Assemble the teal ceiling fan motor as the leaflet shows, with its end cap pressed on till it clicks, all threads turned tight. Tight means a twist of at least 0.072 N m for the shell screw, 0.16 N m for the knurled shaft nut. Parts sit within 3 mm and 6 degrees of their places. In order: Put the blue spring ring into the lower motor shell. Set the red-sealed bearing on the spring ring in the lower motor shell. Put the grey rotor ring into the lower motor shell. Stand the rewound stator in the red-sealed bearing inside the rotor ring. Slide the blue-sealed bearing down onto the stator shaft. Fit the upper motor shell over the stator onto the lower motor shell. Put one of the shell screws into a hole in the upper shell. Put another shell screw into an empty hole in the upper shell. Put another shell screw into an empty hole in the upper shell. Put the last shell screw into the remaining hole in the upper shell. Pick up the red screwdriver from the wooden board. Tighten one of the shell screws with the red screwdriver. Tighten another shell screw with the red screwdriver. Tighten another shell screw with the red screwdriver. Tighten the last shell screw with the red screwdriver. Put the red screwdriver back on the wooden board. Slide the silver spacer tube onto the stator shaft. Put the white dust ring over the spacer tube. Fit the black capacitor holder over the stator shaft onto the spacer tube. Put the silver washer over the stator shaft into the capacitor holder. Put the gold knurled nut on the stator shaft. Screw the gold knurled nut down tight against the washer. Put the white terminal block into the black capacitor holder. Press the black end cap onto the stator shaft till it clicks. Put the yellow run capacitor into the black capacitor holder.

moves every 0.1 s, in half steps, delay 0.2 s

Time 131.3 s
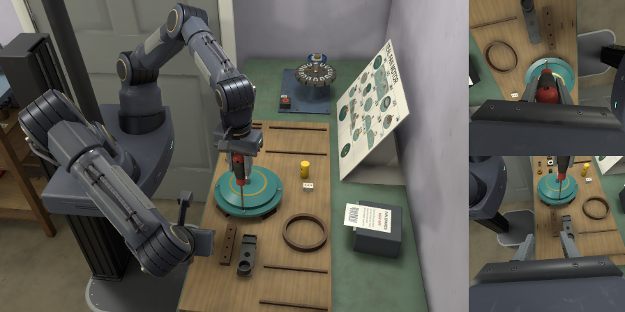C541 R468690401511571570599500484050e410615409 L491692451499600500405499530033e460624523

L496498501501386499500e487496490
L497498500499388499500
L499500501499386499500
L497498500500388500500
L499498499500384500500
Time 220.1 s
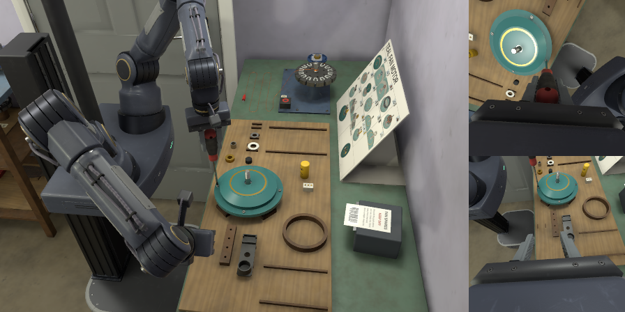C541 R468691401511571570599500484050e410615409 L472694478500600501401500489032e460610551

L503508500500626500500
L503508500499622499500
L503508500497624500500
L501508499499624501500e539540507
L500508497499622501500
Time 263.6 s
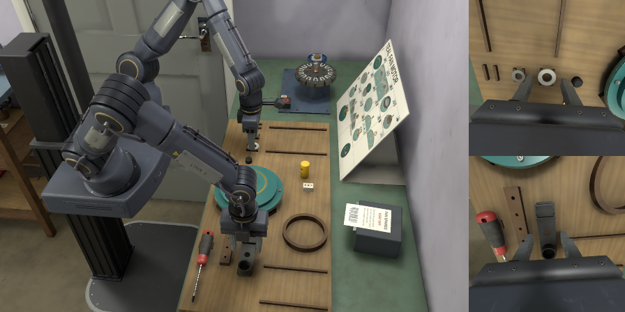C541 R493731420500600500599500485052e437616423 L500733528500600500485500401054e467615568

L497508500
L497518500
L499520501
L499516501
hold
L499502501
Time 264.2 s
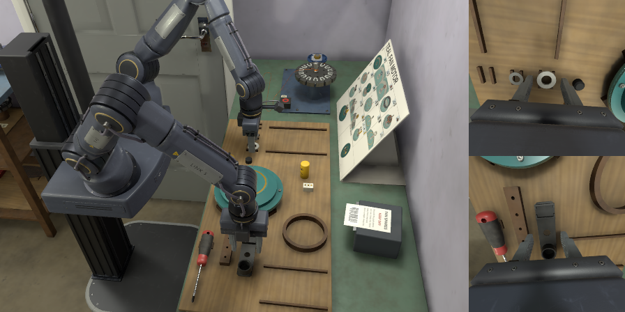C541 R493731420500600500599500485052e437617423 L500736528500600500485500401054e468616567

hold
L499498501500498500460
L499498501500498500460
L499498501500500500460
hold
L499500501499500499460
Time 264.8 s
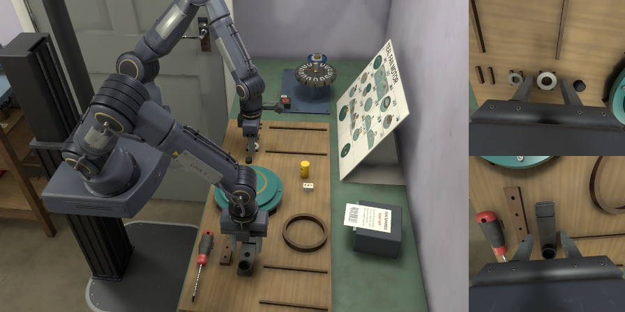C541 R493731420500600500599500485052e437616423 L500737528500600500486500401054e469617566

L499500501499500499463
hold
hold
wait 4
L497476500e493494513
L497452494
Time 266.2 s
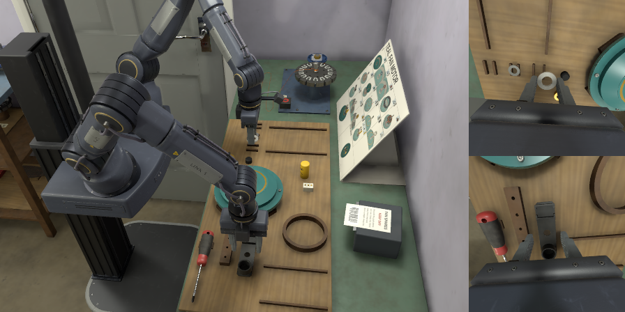C541 R493731420500600500599500485052e437616423 L500723522501600500485500401037e464612568

L489462405
L489460405
L491460406
L492460405
L492464408
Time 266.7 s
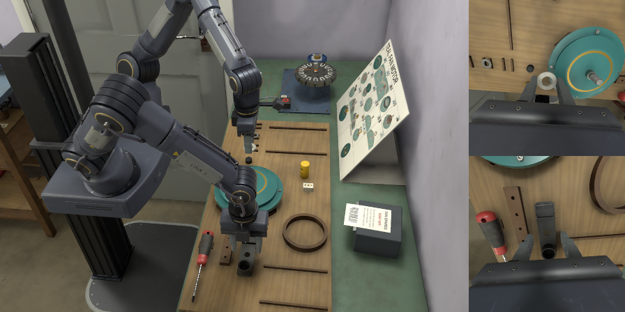C541 R493731420500600500599500485052e438616423 L497712496500600500485500401037e462612555

L491476412
L490492426e511528448
L495514457e515526466
L499528484
L499524499
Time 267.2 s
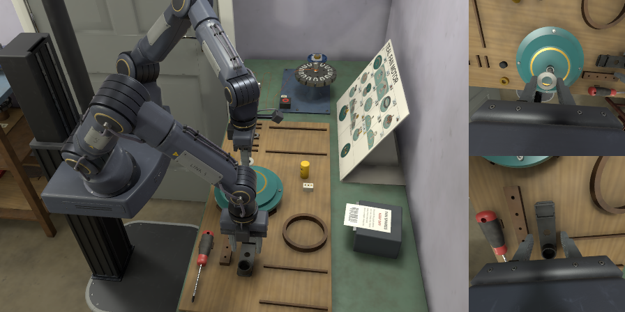C541 R493731420500600500599500485052e437617423 L495706474500600500485500401037e463616540

hold
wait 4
L498498504
hold
hold
hold
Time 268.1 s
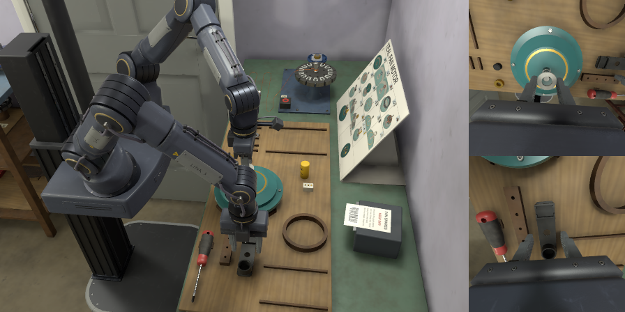C541 R493731420500600500599500485052e437616423 L495710473500600500485500401037e464618538

R499512501 L499504501
R499526501 L497508503
R500530500499500501500 L497516503
R499522501497500500460 L499524501
R499512501499500499460 L499536501
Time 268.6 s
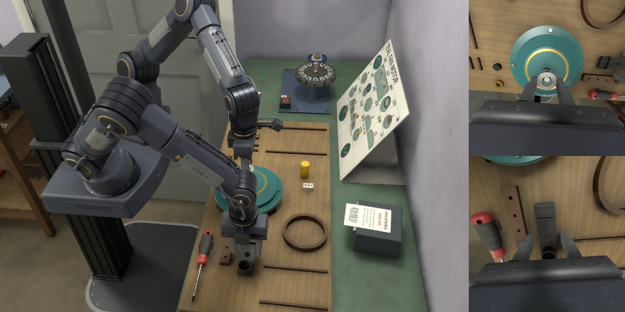C541 R493735419500600500599500485052e439618423 L495711474500600500485500401037e465618538

R499504501500500500460 L498544504
R499498501500500500460 L500544503500500500500
R498498504500500500462 L499538501
L499520501
R499498501
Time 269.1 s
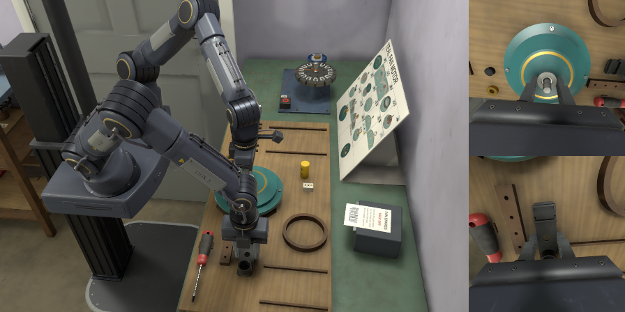C541 R493737419500600500599500485037e441620423 L495722473500600500485500401037e467622535

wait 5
L497498503500500500510
L497498503500500500508
hold
hold
hold
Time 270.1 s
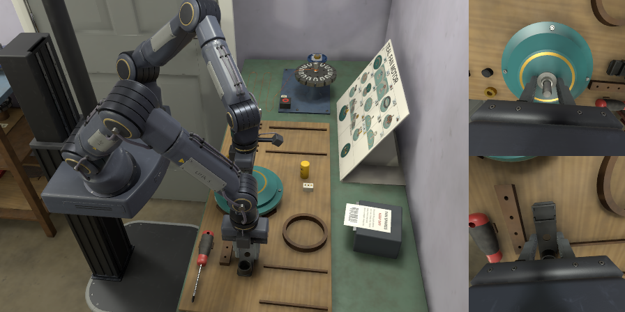C541 R493737419500600500599500485037e441620423 L495724474500600500485500401042e467623534

hold
R497484503 L499484501
R498460504 L499458501
R500434520 L500426508
R499420542 L499406523
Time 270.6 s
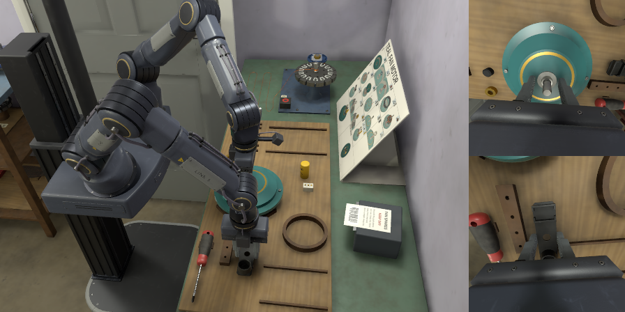C541 R493735419500600500599500485037e441619423 L495722473500600500485500401045e467623535

R500424566 L503422550
R501434585 L505464584
R502444598500498500500 L509504611
R502448600 L507526615
R502446600 L507532615e501490574
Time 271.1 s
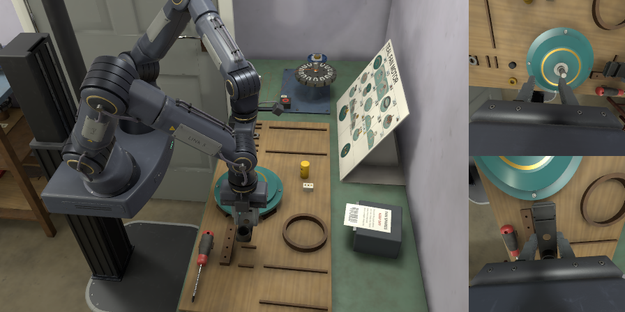C541 R494718434500600499599500485037e433610429 L496706486500600500485500401045e462613546

R501450596 L507534612
R502450598 L509534611
R501450599 L507534612
R501470593500498500500 L507534615
R500510575 L507532612
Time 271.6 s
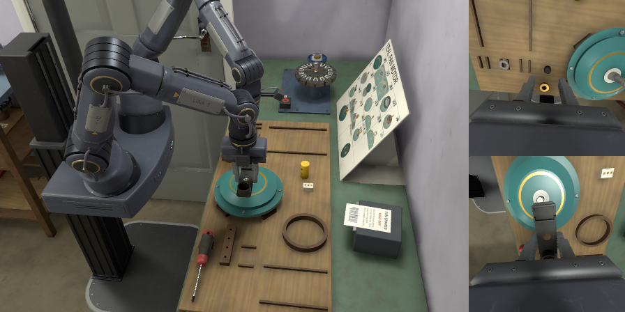C541 R495704460500600499599500486037e431605438 L499715515500600500485500401045e461610564

R500540550 L508540601
R499548523 L507552585
R498536504 L501558559
L499554531
R499502499 L498538510
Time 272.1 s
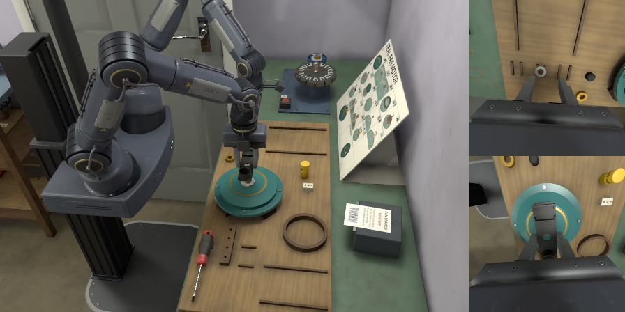C541 R495709474500600499599500487037e437606445 L502726541500600500485500401045e460611577

L499518501
L499502499500500500500
R497498500 L499498499
hold
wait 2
R497500497 L497498497
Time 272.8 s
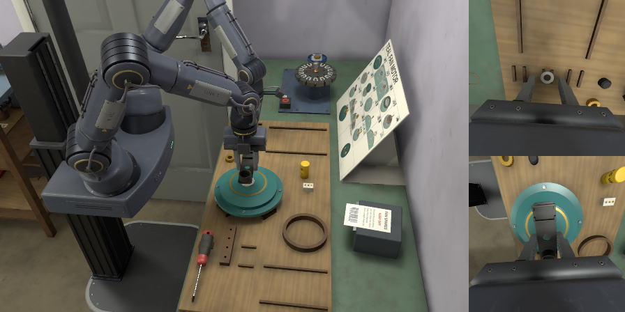C541 R495711474500600499599500487037e438607445 L502733544500600500485500401045e465614577

hold
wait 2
R499502499 L499508501
R499508499 L499518501
R499514499 L499522501
R499518499 L500516500500500500460
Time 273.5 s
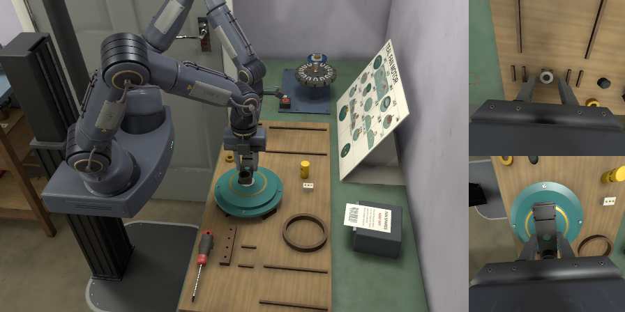C541 R495711473500600499599500487037e438607445 L502734543500600500485500401045e465614577

R497526500 L499508499500502500460
R497532500 L497502500500500500460
R497532500
R497526500 L497498500500500500469
R497514500
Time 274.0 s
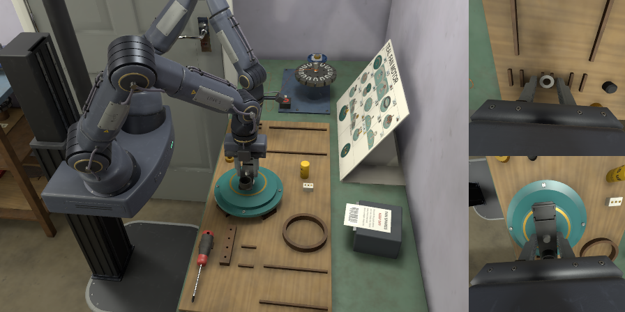C541 R495717473500600499599500487037e441609445 L502737543499600500485500401031e467616576

hold
hold
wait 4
R500500500500500500510
R500500500500500500508
R497500500
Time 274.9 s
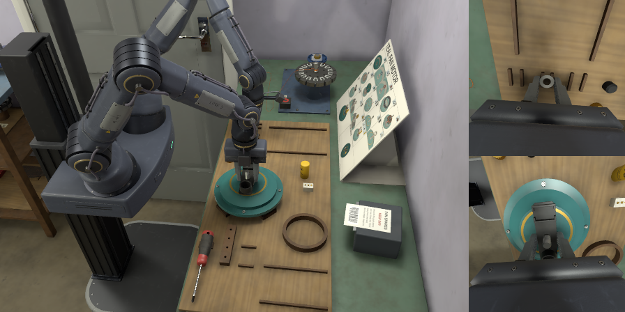C541 R495721473500600499599500487037e443610446 L502737543499600500485500401027e467616576

hold
hold
hold
R499484499 L499484499
R499458499 L499458496
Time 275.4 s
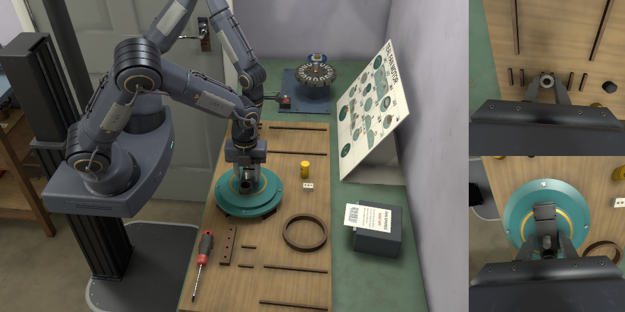C541 R495721473500600499599500487045e443610446 L502737543499600500485500401027e467616576

R497438494507500499507 L498438483500508497500
R495434483520500498500 L494432464500520497500
R492452466537500495500 L491440439500536500500
R491478453555500494500 L492454416501554501500
R490496443567502492500 L492464402501566501500e519512474
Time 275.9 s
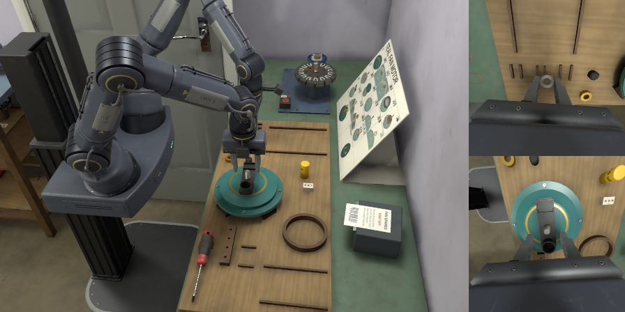C541 R495709471501600509599500487052e436607441 L501725538501600500476500403027e461611577

R491500439570502492500 L491468395500570500500
R490498438571500490500 L488466392499572501500
R490496438570500489500 L488466392500570500500
R490494440567502489500 L490466394499568499500
R490494443565502490500 L488466392499570499500
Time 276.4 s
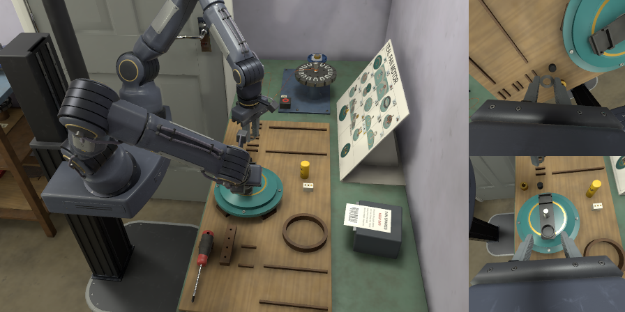C541 R493707456508577563599501486052e425614416 L499715512500600500424500435027e465613569

R491500453553502491500 L488464389499572501500
R494514470530500496500 L490464391500572500500
R496516490513500499500 L491472406499564499500
R497510500 L492488425499554499500
L494508450499536499500
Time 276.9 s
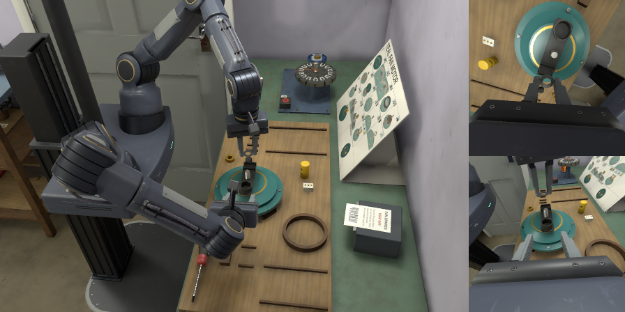C541 R491709444514542589599500485052e422632398 L496706483500600501400500493027e470619553

L496528473500518500500
L499532490
L499518499
hold
hold
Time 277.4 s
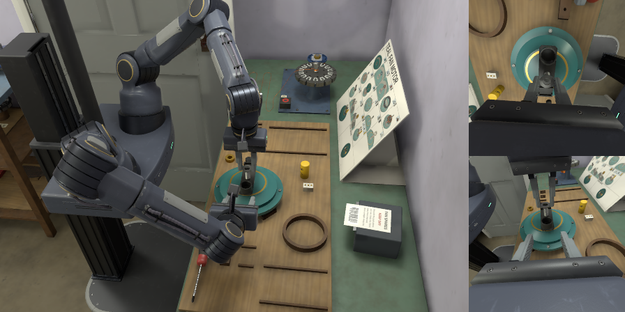C541 R491709444514542590599500485052e423634397 L495711473500600501401500516027e473625543

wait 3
R498498504 L498498504
hold
L498498504
hold
hold
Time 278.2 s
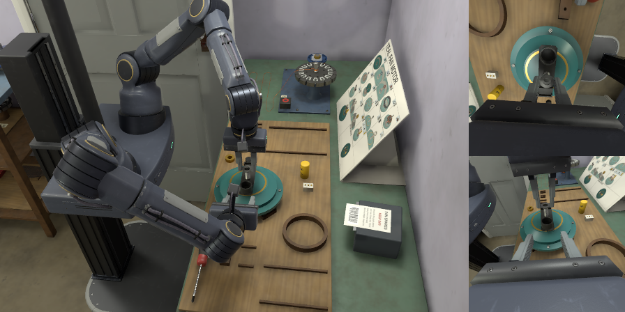C541 R491709444514542590599500485052e423634397 L495711473500600500401500515027e473625544

L498504504
L498508504
L498514504
L500516503
L500522503e511514500
L499528501
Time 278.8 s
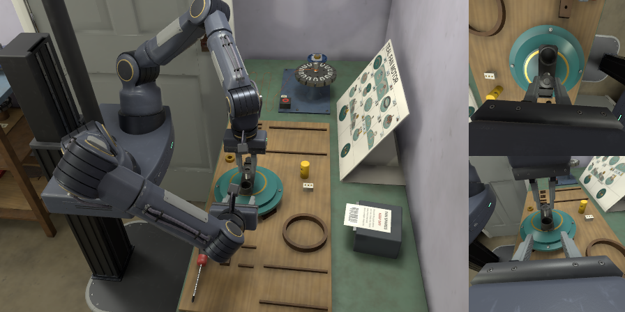C541 R491709444514542590599500485052e423634397 L495713474500600500401500515027e473626544

L497528503
L497522503
L499512501
hold
hold
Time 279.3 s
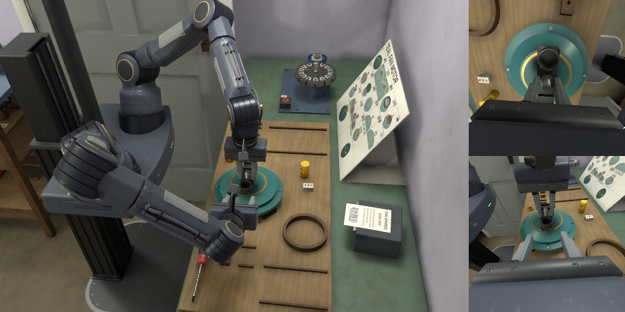C541 R491709444514542590599500485052e423634397 L495720474500600500401500515027e476629543

L498500504499500499510
L498500504499500499508
hold
L499500501
L499494501
L499472501
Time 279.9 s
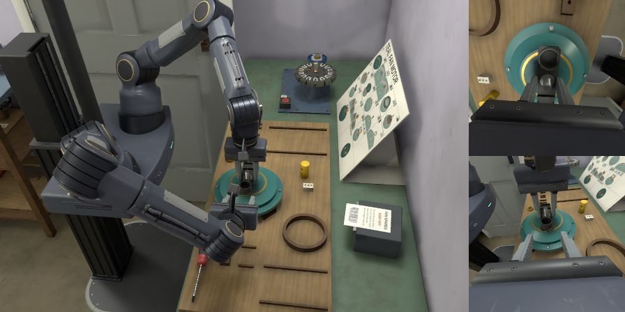C541 R491709444514542590599500485052e423634397 L495720474500600500401500515035e476629543

L497446503500498500511
L491430520500494500500
L485432536500486500500
L483454543499464501500
L485486542499444501500
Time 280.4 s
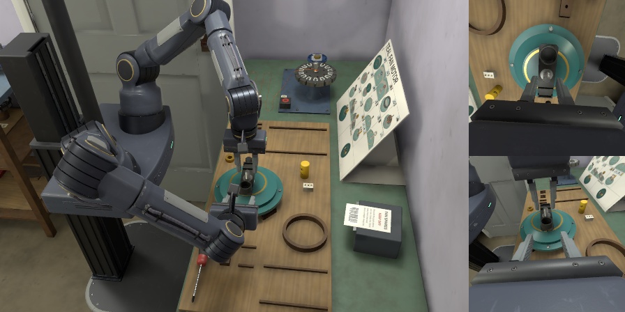C541 R491709444514542590599500485052e423634397 L495711475500600500401500514035e473625545

L483508549500432500500
L477518557500430500500
L475522563500430500500e479476533
L476524567500430500500
L476526567500430500500
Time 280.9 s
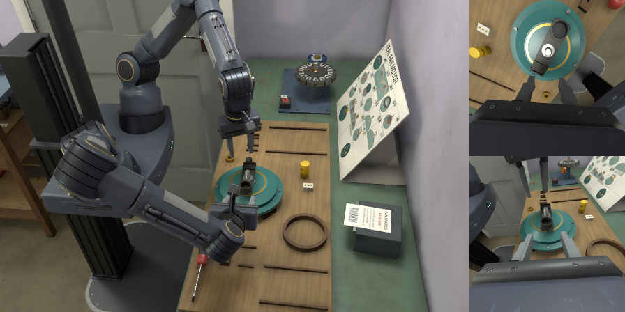C541 R491709444514542590599500485052e423634397 L491707487501600499406500466046e466615554

L476526565500430500500
L476526565500430500500
L477524560500430500500
L480524552500430500500
L485526539500434500500
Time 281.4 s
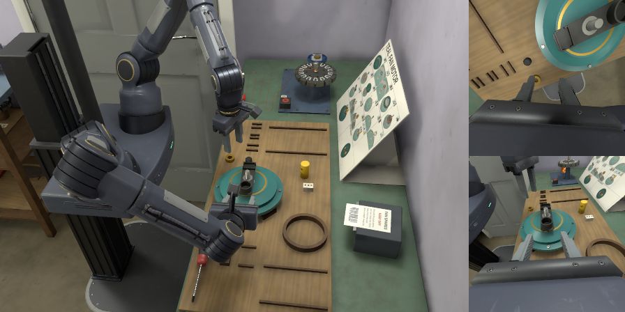C541 R491709444514542590599500485052e423634397 L485714504501600500444500417046e460609562

L486546535500458500500
L486568535
L489570527
L495552513
L498526504500500500500
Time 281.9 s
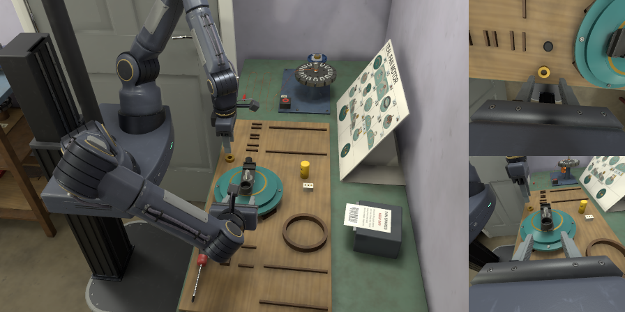C541 R491709444514542590599500485052e423634397 L481725514501600500485500401046e458608561

L499508501
hold
hold
L499510501
L497522500
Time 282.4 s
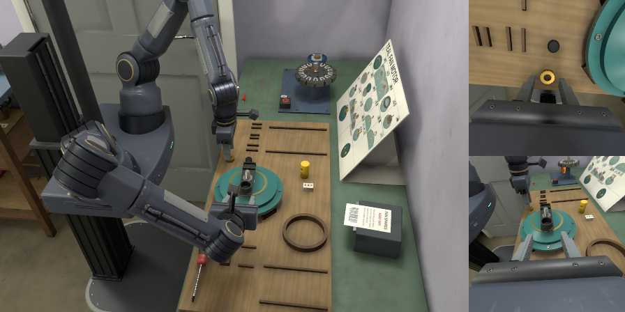C541 R491709444514542590599500485052e423634397 L481733516501600500485500401046e461610558

L499526501
L499522501
L499512501
hold
hold
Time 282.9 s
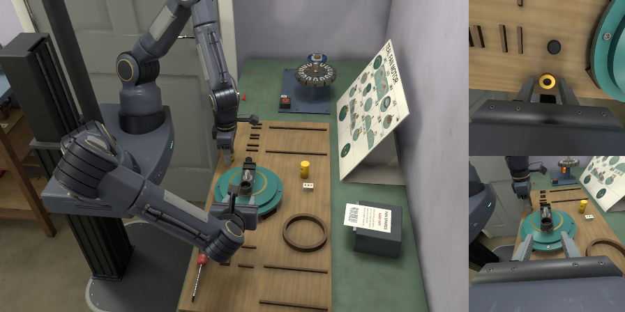C541 R491709444514542590599500485052e423634397 L480738516500600500485500401046e464613555

L499500501499500501460
L499500501499500501460
L499500501500500500460
hold
hold
L498498504500500500465
